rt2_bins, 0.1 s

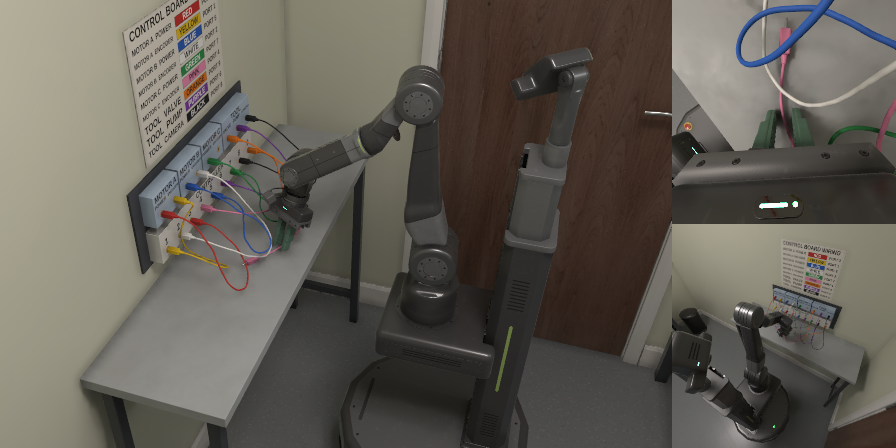R 450 32 20, 20 24 -95, 88 -48 6, 20. Base. Camera -84 1382 1177, 22 -77 -60, -96 -29 1

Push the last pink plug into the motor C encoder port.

0 128 128 128 128 128 128 208 128 128 128
